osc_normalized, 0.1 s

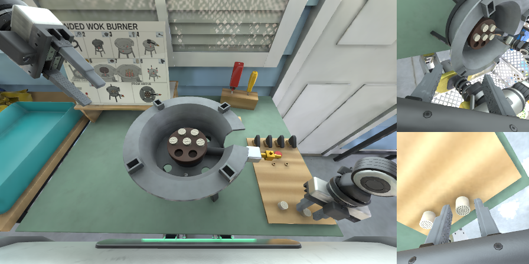R 173 -338 27, -18 11 -98, -51 -86 0, 36. L 349 225 334, -33 -59 -74, 0 -78 63, 62. Base. Head 0 52. Camera 115 0 497, 62 0 -79, 0 -100 0

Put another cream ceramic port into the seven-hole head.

[-0.001, -0.001, -0.003, 0.000, 0.000, 0.000, 1.00, 0.000, 0.000, 0.000, 0.000, 0.000, 0.000, -0.13, 0.000, 0.000, 0.000, 0.000, 0.000]
